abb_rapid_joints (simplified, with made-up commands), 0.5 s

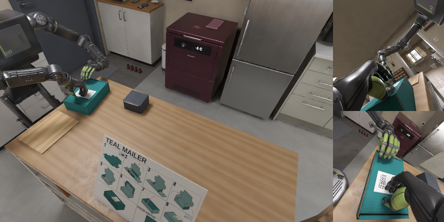R joints 86 20 -97 80 103 -56 -24, 488 16 941, -9 -13 -99, 16 98 -14, 20, tips 14 29 125, 21 64 126, 4 64 125, -13 65 122, -28 67 110. L joints 17 48 -34 88 -23 62 73, 420 142 948, 16 -87 -46, -10 45 -89, 21, tips 15 -30 124, 21 -65 125, 4 -66 125, -13 -66 122, -27 -68 110. Torso joints 458. Base. Camera 1353 -509 1702, -32 63 -71, 88 47 3
T_ROB_R: MoveAbsJ [85.9,19.6,-96.8,80.0,102.6,-55.7,-23.9], v10, fine, tool0;
T_ROB_R: g_MoveTo 19.8;
T_ROB_R: Set_thumb [14.4,29.1,124.6];
T_ROB_R: Set_index [20.9,64.2,125.6];
T_ROB_R: Set_middle [4.2,63.6,125.1];
T_ROB_R: Set_ring [-12.6,65.1,121.5];
T_ROB_R: Set_little [-27.7,66.7,109.6];
T_ROB_L: MoveAbsJ [17.2,48.3,-34.4,87.9,-22.8,61.5,73.1], v10, fine, tool0;
T_ROB_L: g_MoveTo 20.9;
T_ROB_L: Set_thumb [14.8,-29.5,124.1];
T_ROB_L: Set_index [20.6,-65.3,125.2];
T_ROB_L: Set_middle [3.6,-65.6,124.8];
T_ROB_L: Set_ring [-12.6,-65.6,121.8];
T_ROB_L: Set_little [-27.4,-67.6,109.7];
Set_torso [458.2];
Set_base [0.0,0.0,0.0];

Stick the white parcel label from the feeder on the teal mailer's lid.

T_ROB_R: MoveAbsJ [84.1,8.9,-93.8,61.8,105.1,-59.9,-31.7], v150, fine, tool0;
T_ROB_R: g_MoveTo 21.9;
T_ROB_R: Set_thumb [14.5,29.0,124.6];
T_ROB_R: Set_index [20.9,64.3,125.6];
T_ROB_R: Set_middle [4.0,66.8,126.9];
T_ROB_R: Set_ring [-12.6,65.2,121.5];
T_ROB_R: Set_little [-27.6,66.6,109.6];
T_ROB_L: MoveAbsJ [16.8,47.4,-34.4,86.6,-22.6,62.3,72.3], v20, fine, tool0;
T_ROB_L: g_MoveTo 33.5;
T_ROB_L: Set_thumb [15.0,-16.4,125.2];
T_ROB_L: Set_middle [3.6,-65.7,124.8];
T_ROB_L: Set_ring [-12.6,-65.2,121.9];
T_ROB_L: Set_little [-27.5,-67.8,109.7];
Set_base [0.2,-0.1,0.0];
